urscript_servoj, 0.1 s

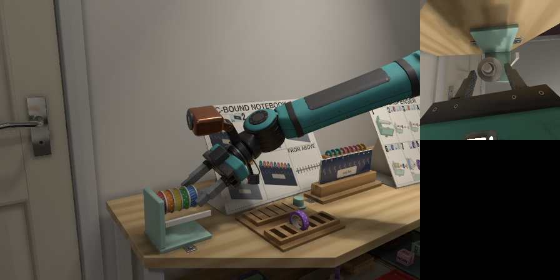R joints -42 21 92 60 32 -91, 681 698 93, 19 79 -58, -98 9 -19, 62. Base. Camera 116 1070 371, 78 -58 -22, -59 -81 0
servoj([-0.7342, 0.3613, 1.6107, 1.0427, 0.5626, -1.5819])
rq_move(110)
set_base([0.000, 0.000, 0.0000])

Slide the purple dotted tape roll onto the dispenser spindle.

servoj([-0.7194, 0.3333, 1.6187, 1.0221, 0.5844, -1.5639])
set_base([0.000, 0.000, -0.0002])
